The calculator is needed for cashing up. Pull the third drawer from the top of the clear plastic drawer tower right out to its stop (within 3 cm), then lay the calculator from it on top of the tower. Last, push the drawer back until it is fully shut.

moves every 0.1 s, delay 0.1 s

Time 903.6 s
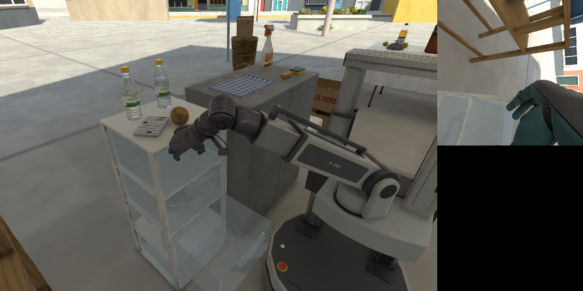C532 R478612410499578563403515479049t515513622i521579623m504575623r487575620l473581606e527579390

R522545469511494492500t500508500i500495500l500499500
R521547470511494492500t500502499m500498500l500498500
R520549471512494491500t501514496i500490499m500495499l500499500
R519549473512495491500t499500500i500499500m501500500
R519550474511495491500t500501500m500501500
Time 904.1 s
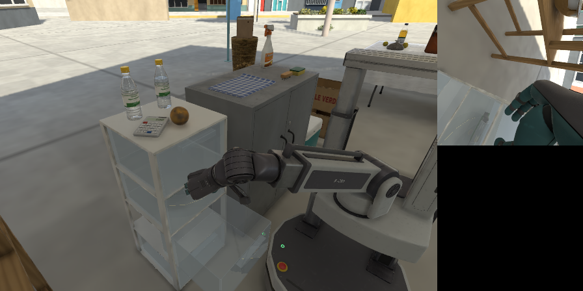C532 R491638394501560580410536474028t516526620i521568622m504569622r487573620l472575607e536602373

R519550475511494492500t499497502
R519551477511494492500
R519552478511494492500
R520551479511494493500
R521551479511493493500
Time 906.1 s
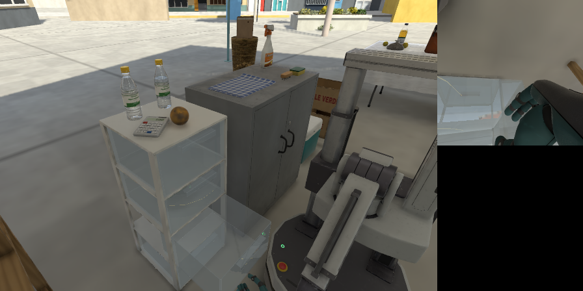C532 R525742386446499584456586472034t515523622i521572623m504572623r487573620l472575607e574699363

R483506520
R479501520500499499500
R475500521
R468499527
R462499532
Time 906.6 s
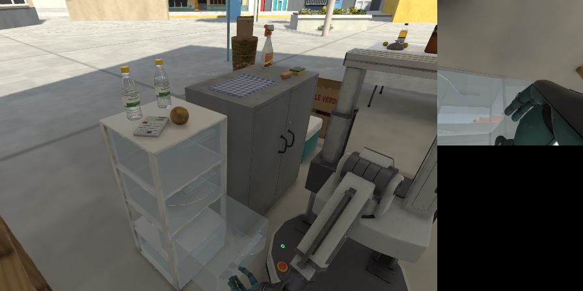C532 R513744398444500583459587472034t515523622i521572623m504572623r487572619l472575607e565700372

R459500536r500501500
R459500536
R459500535
R459500536
R460500536
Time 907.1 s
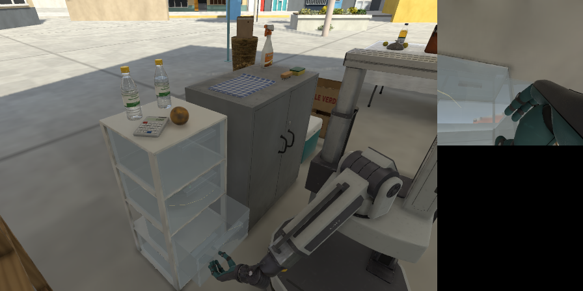C532 R494744415444500583459587472034t515523622i521572623m504571623r488572619l472575607e546701387

R459499535m500501501
R462500533
R466500529500500501500m501502501
R474500523
R480499517
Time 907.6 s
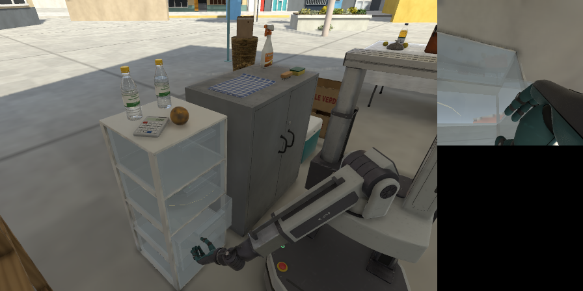C532 R474744432444500583458586472034t515523622i521572623m504571623r488573619l472575607e529703400

R486499512m500502500
R489500509
R491500507m499502500
R492500506
R495500504
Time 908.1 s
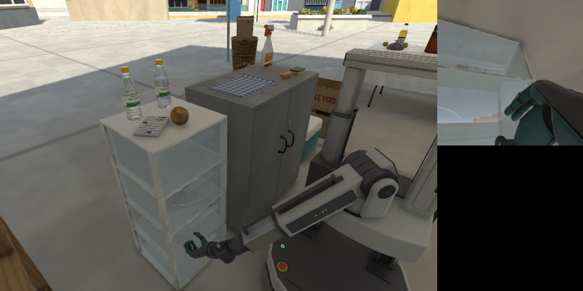C532 R468744437444500583458586472034t515523622i521572623m504573623r488573619l472575607e524703404

hold
hold
R509500492t500496500i500504500m499506501r500505501l500503500
R520500482t500493500i500507500m499511501r500510500l500506499
R528500475t500490500i500510500m500510500r500511500l500509498
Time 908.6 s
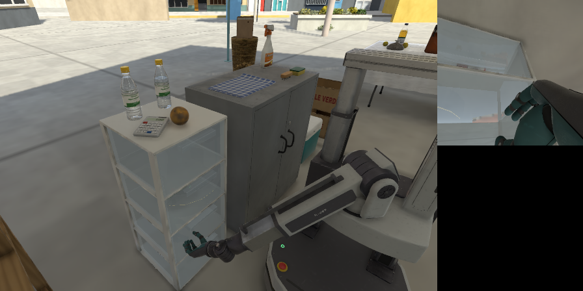C532 R470744436444500583458586472038t515522622i521574623m504575623r488575620l472576607e528703401

R530500473t500489500i500511500m500509500r500511500l500510498
R527500475t500488500i500510500m500509500r500510500l500509498
R522501481t500488500i500511499m500510500r500510500l500508497
R513501489t500488500i500511499m500511500r500510500l500508497
Rt500488500i500511498m500511500r500511500l500510496
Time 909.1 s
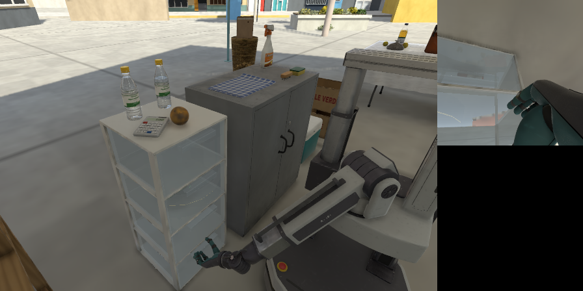C532 R483744424444500583458586472071t515505622i521590623m504591623r488591620l472590604e539702393

Rt500488499i500511497m500511499l499510495
Rt500490500i500508498m500509500r500506501
Rl500504498
Ri500502499l500502499
Rr500504499
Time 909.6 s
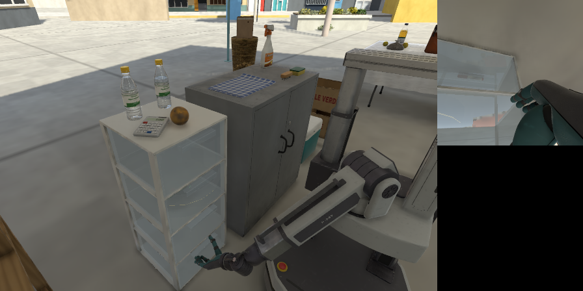C532 R484744424444500583458586472093t515490622i521603619m504605623r487602621l472601599e539702393

R499500500
Rr500503499
hold
hold
hold
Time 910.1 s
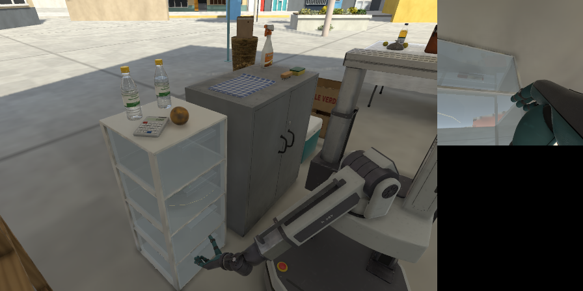C532 R484744424444500583458586472093t515490622i521603619m503605623r487606620l472602598e539702393

hold
hold
hold
hold
hold
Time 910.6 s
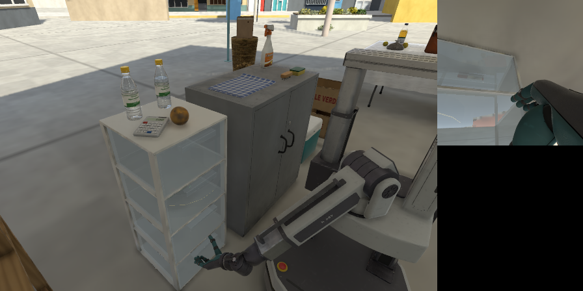C532 R484744424444500583458586472093t515490622i521603619m503605623r487606619l472602598e539702393

done
